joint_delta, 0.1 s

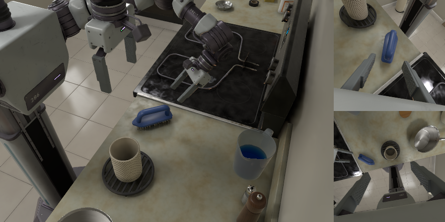R joints 157 0 -127 79 -77 71 154, 444 -41 456, 0 0 -100, 0 -100 0, 104. L joints 110 31 -139 70 -73 69 -21, 473 258 137, -49 -45 -75, -67 74 0, 66. Torso joints 790. Camera 736 -448 853, -27 63 -73, 92 40 0

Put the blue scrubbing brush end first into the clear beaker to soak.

R500499500499500500500500 L480514530517509468519490
